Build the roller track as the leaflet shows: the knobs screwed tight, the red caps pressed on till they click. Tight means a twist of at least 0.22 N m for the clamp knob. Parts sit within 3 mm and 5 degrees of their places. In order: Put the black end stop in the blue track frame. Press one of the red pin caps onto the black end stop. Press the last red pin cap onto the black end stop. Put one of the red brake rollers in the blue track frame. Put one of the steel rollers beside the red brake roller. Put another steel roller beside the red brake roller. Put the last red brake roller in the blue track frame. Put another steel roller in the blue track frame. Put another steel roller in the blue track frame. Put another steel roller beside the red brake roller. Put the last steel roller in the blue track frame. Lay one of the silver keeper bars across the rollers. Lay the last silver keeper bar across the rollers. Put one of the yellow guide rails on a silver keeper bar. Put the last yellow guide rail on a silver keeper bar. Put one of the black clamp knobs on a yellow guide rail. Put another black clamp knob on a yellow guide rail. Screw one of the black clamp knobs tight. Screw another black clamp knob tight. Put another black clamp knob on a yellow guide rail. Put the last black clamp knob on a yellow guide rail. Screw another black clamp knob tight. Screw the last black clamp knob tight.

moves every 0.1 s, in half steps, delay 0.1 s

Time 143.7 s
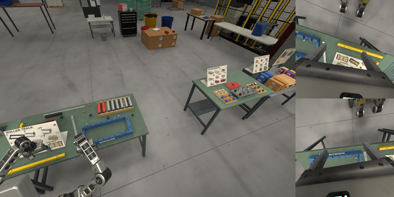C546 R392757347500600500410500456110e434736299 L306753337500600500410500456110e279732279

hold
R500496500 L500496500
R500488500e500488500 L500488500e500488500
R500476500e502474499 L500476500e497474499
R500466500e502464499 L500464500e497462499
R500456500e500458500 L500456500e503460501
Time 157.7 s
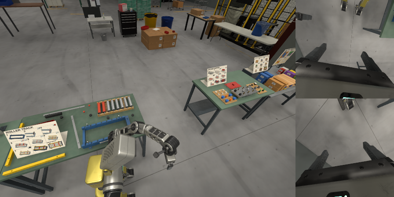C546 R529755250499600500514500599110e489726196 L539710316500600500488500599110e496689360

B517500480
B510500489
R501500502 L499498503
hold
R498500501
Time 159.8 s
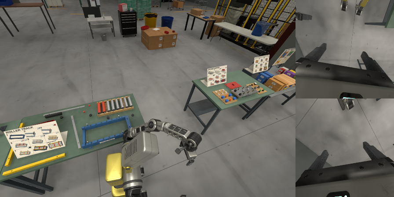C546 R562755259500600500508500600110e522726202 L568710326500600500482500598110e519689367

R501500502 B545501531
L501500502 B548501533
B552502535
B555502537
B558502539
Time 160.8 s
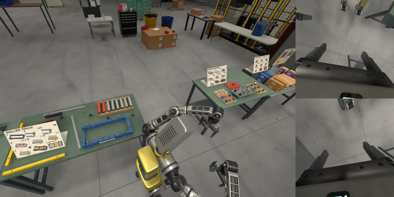C546 R637755313499600500477500597110e620726248 L623710378500600500453500588110e564689403

B570503547
B571503548
B572503549
B573503550
B573504550
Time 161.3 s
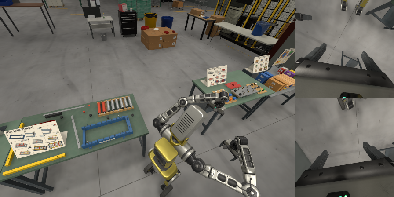C546 R674755355499600500459500591110e669726288 L647710416500600500437500578110e585689430

B573504550
B573503550
B574503550
B574503550
B573503549
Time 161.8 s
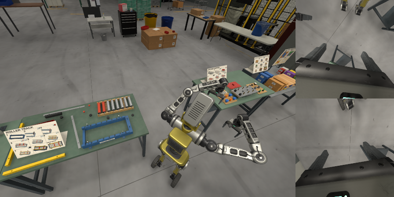C546 R702755406499600500442500582110e710726339 L664710461500600500423500564110e601689462

B571504549
B570504548
B569503547
B568502546
B566502545
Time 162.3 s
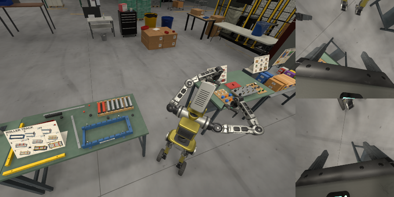C546 R720755459499600500428500569110e740726394 L672710506500600500413500549110e609689495

B564503544
B562503542
B560502540
B557502539
B554502537
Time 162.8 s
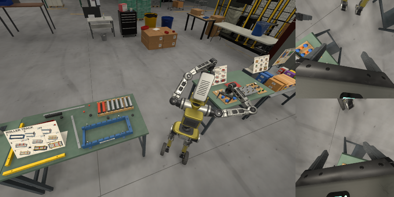C546 R727755506499600500418500557110e757726446 L672710545500600500406500534110e612689525

B551502535
B548501533
B545501531
B542501528
B538501526
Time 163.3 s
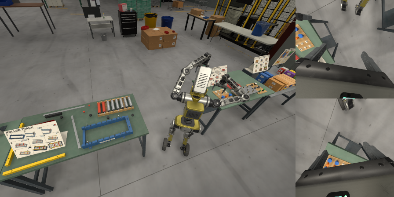C546 R727755544499600500411500546110e764726488 L668710575500600500402500522110e611689547

B534501523
B531500521
R501500497 B527500518
R501500497 L502500499 B523500516
B519500513
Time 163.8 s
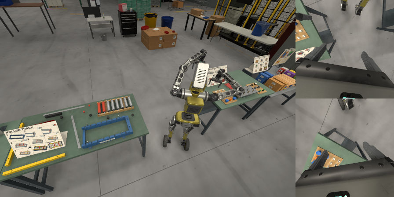C546 R725755567500600499408500539110e767726514 L664710594500600500401500514110e609689561

B515500510
B511500507
B506500504
B502500502
hold
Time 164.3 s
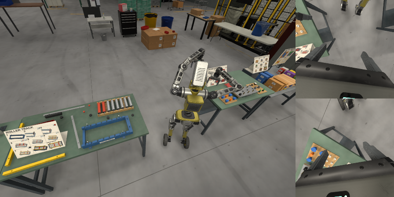C546 R724755574500600500407500537110e767726522 L662710599500600500401500512110e608689566

hold
hold
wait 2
B503500503
B507500506
B510500508
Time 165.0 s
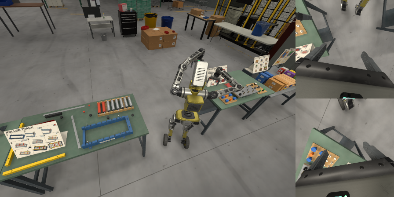C546 R723755574500600500407500536110e767726523 L662710599500600500401500512110e608689566

B513500511
B516500514
B520500516
B523501519
B526501522
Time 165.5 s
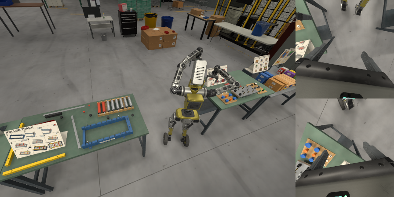C546 R720755588500600500405500531110e766726541 L657710610500600500400500506110e605689574

R498500501 L498500501 B529501524
B532501527
B535501530
B538501532
B541501534
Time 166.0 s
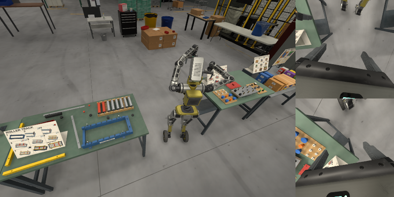C546 R712755613500600500402500521110e762726573 L647710629500600500400500496110e598689589

B543501536
B546501539
B548502541
R499500503 B551502543
B554502545
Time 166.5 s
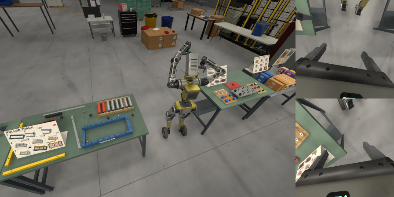C546 R695755648500600500400500507110e751726618 L629710654500600500402500481110e586689607

B556503547
B558503549
L497500499 B560503551
B562503552
B563503554
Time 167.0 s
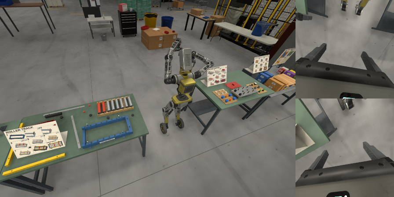C546 R667755689500600499401500488110e727726670 L601710681500600500407500463110e567689628

B565503555
B567503556
B568504557
B569504559
B571504560
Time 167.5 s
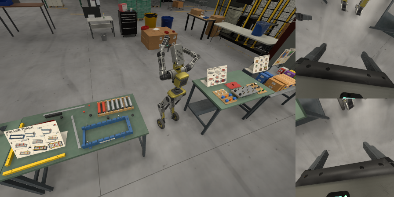C546 R626755728500600499406500466110e688726722 L563710706500600500418500443110e541689646

B572504561
B572504561
B573504562
L499500498 B574504562
B574504562
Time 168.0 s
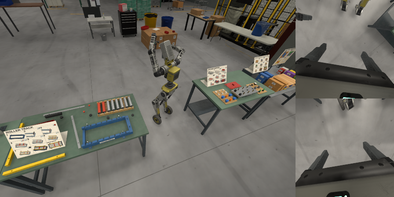C546 R573755758500600499417500445110e633726768 L516710722500600500433500425110e509689660

B574504563
B575505563
B575505563
B574504563
R499500498 B574504563
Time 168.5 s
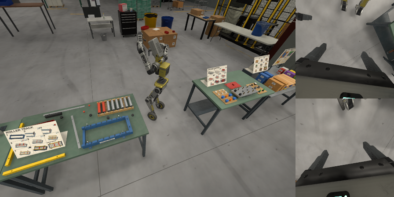C546 R511755776500600499432500426110e568726800 L466710727500600500454500411110e474689665

B574504562
B573504561
B572504561
B571504560
B570504559
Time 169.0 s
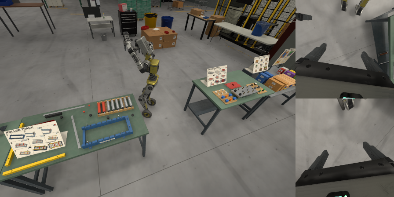C546 R449755778500600499452500412110e499726816 L417710720500600500476500403110e440689662

B569504558
B568504557
B566503556
B564503555
B563503553
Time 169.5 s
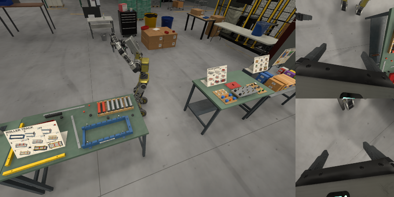C546 R393755767501600500473500404110e434726815 L373710703500600500498500400110e410689651

B561503552
B559503550
B557502548
B555502546
B553502545
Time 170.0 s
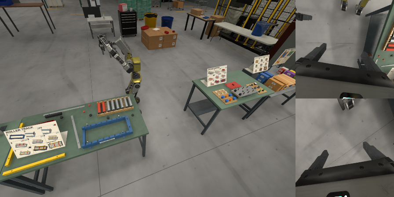C546 R346755747501600500492500400110e378726802 L340710681500600500518500402110e386689637

B550502543
B548502540
B545502538
B542501536
B540501533
